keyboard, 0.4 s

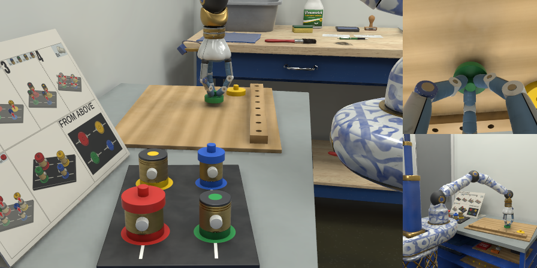R 36 348 1324, 1 100 0, 66 -1 75, 10, tips 0 -12 146, 12 7 146, -11 6 146. Base. Camera 399, 0 34 94, 100 0 0

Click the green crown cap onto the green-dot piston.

> a1 r53 s62 q1 x10
